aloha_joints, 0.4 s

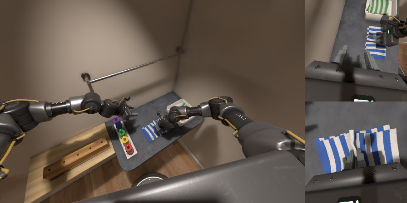R joints 58 28 -102 93 -37 -42 111, 501 -131 17, 37 17 -91, 42 -91 0, 8. L joints 76 28 -99 104 -34 -24 77, 551 28 207, 35 -55 -75, -92 -35 -18, 49. Torso joints 879. Base. Head -11 49. Camera 126 -15 773, 65 -13 -75, -20 -98 0
[1.325, 0.493, -1.734, 1.820, -0.600, -0.412, 1.342, 0.45, 1.006, 0.482, -1.779, 1.631, -0.646, -0.730, 1.940, 0.07, 0.879, 0.000, 0.000, 0.000, -0.199, 0.851]

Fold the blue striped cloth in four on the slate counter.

[1.326, 0.494, -1.734, 1.822, -0.600, -0.414, 1.343, 0.45, 1.022, 0.483, -1.761, 1.657, -0.706, -0.742, 1.978, 0.04, 0.879, 0.000, 0.000, 0.000, -0.199, 0.851]
